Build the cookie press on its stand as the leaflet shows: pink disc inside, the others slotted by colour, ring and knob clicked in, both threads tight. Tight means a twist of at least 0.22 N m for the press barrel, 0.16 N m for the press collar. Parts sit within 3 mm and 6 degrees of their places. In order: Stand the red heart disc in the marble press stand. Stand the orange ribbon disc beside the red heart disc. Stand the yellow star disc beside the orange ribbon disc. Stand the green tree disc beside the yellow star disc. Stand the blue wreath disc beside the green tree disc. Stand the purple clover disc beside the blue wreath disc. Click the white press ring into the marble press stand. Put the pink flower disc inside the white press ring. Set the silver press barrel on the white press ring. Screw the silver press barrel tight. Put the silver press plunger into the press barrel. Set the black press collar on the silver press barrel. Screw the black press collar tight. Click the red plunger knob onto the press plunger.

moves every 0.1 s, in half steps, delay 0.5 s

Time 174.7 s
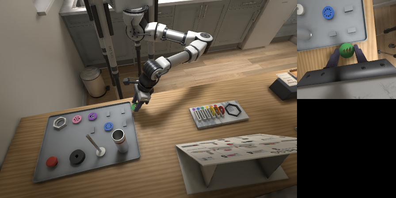C552 R484649353464593488473502596045e571601422

R603490492509502461500
R603492492511502462500
R603492492511502462500
R603492492509502461500
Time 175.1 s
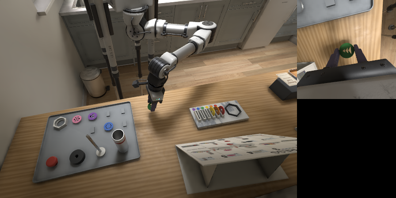C552 R505646351490599495475502597045e571587422

R603494492509502461500
R602496493509502461500
R602498493509502461500
R601502491509502461500
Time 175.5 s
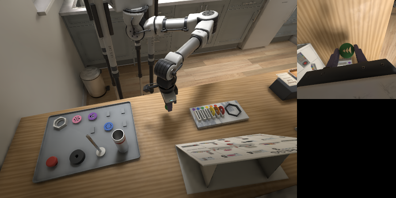C552 R526644349517598502477502597045e570576421

R599504491509502461500
R584512492508502465500
R570518493507502470500
R549518494505502478500
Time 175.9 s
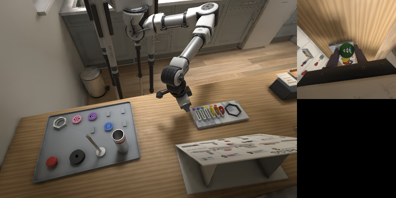C552 R548643348543590508479501598045e567569419

R531516497503502484500
R513510500
R504504501
hold
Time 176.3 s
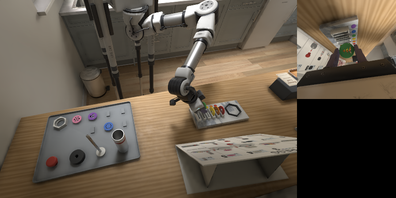C552 R568644346565575513480500598045e565566415

hold
R500512500
R498522499500502503500e506520499
R498526499
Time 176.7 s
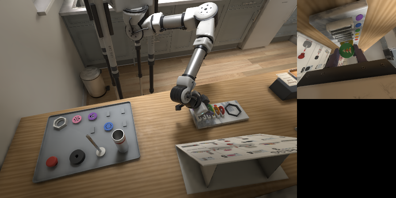C552 R575647345574566514481500598045e564567412

R500522500
R499520502
R500516500
hold
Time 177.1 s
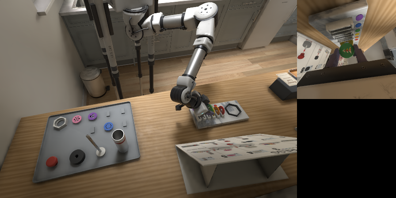C552 R575647346574566514481500598045e564568412

hold
hold
R500500500500500500515
hold
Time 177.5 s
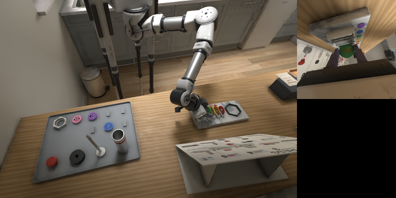C552 R575652346573567514482500598045e565571411

hold
hold
hold
hold
R493494499
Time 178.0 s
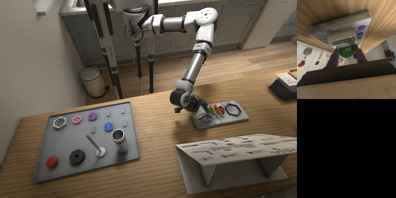C552 R575653345573567513482500598045e565572411

R477480496
R454470493496498507500
R430470494490494518500
R416476495485492527500
R409486497484490531500
R406494497485490534500
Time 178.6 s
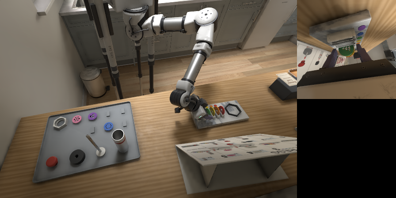C552 R575653346573567514482500598060e565572411

R405498499483490536500
R406498497483490536500e512530510
R406500497483488536500
R403504498482488534500
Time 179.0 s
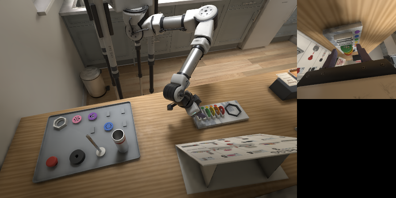C552 R562647344565575511479504598060e564569411

R403504498482490534500
R403504498483490536500
R404502496483490536500
R404502496483490533500
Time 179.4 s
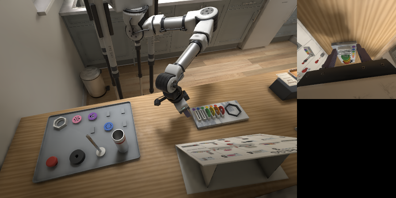C552 R542646344545589506470509595060e566572413

R404504496483490533500
R404506496483490536500
R406504495483490536500
R406504495482490534500
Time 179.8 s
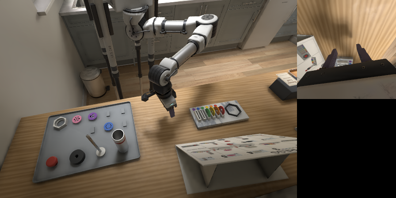C552 R522646343521598497460512591060e568579415

R404504493482492534500e497564495
R404506493482492534500
R405508492482490534500
R407508490482490534500
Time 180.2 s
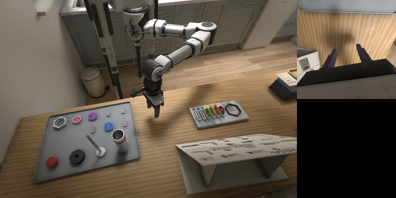C552 R502647343498599485451512586060e569588414

R408510489483490536500
R414514488483490533500
R425516487486492530500
R442514488488494524500
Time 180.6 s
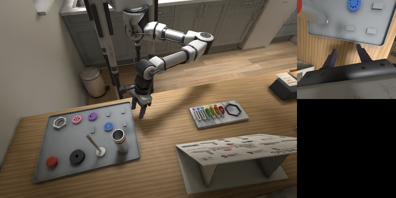C552 R483648341476593473443509581060e568600413

R462512489492496516500
R477508494495496509500
hold
R498502499499500502500
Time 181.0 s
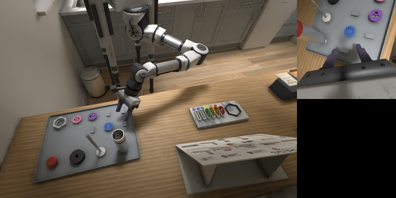C552 R464650339458581460435504576060e565614411

hold
R500500500
R495506496
R489516488
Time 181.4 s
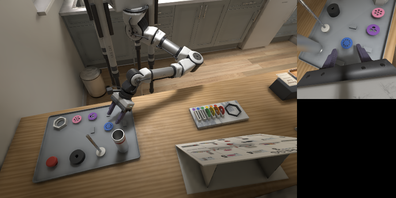C552 R455652337449572453432500574060e561624410

R481528479500498500500
R475536474
R475534477
R481526482
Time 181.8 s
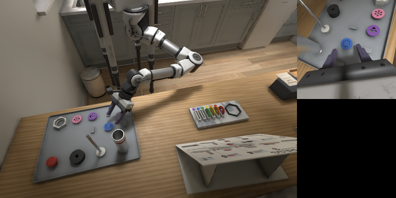C552 R454653337449572453432500574060e561625411

R489514488500500500460
R495508496500500500460
R498502499500502500460
R500500500
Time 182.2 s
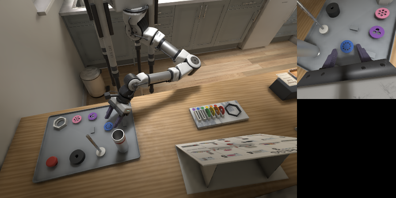C552 R451658333449572453432500573060e558628407

R500498500500500500460
R499500502500500500490
R500500500500500500490
R500500500500500500490
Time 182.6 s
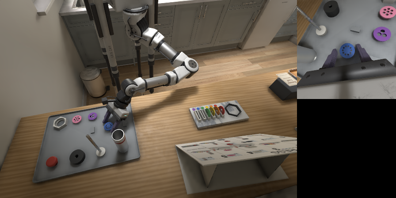C552 R448662331449572453432500573060e555630404

hold
hold
hold
hold
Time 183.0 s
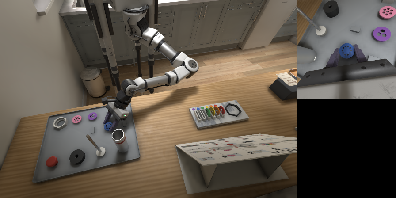C552 R448662331449572453432500573045e555630404

R504482501501500498500
R512464502502502494500
R536454504507504485500
R560456509512508476500
R582464511516510469500
R592474511517510467500
R596480512517510467500
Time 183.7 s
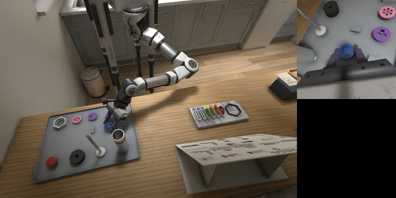C552 R448660331449572453432500573045e556629404

R599482512517510467500
R599486512518510466500
R599488512518510466500
R600488511518510466500
